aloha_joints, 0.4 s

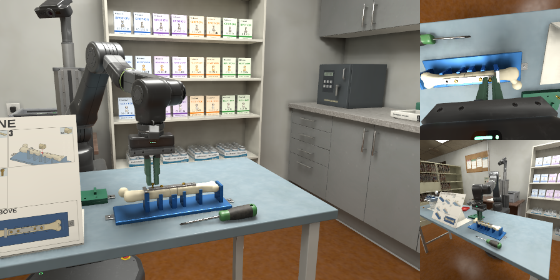R joints -23 55 42 0 83 -156, 708 205 941, -1 0 -100, -2 -100 0, 8. Torso joints 392. Base. Camera 1522 51 1227, -91 35 -21, 36 93 1
[-0.402, 0.961, 0.732, 0.003, 1.452, -2.718, 0.07, 0.392, 0.000, 0.000, 0.000]

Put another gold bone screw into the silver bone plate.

[-0.402, 0.964, 0.741, 0.003, 1.440, -2.526, 0.00, 0.392, 0.000, 0.000, 0.000]
